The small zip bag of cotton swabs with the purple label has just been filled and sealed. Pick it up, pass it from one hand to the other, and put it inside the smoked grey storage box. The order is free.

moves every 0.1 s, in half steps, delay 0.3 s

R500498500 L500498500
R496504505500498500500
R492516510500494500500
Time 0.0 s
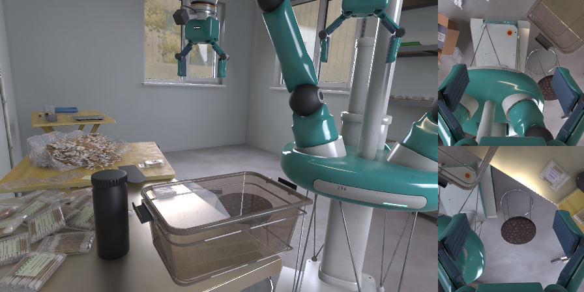C514 R489500425500600500409500542096e539437477 L561491378500600500409500542096e628443403

R484534519500488500500
R477552527500482500500
R467568536500476500500
R463578541500472500500
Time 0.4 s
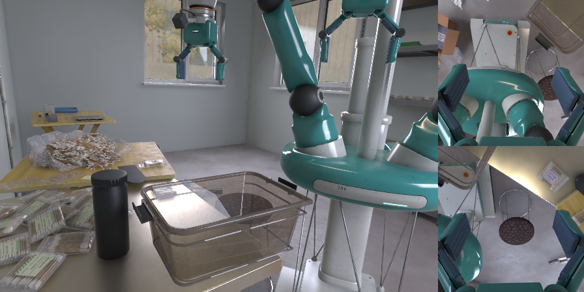C514 R488502426500600500409500540096e539437477 L561491378500600500409500542096e628443403

R462582543499470502500
R462584543499470502500
R459582544499470502500
R459582544502470501500
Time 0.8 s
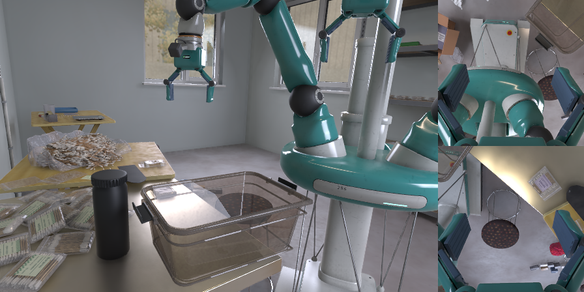C514 R481518434501600500402501522096e536439477 L561491378500600500409500542096e628443403

R459584544502472501500
R462584543500472500500
R460584542499470502500
R460582542499470502500
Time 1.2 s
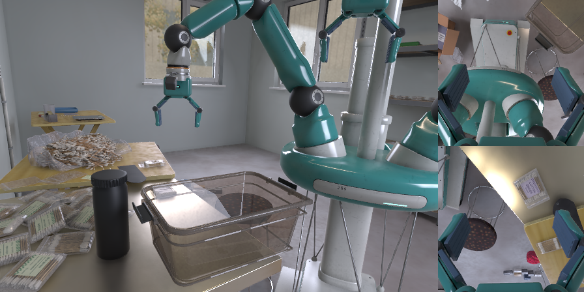C514 R472536443501600500400501500096e528443476 L561491378500600500409500542096e628443403

R462584543501470503500
R463586539501470503500
R467586535499472502500
R471582530500474500500
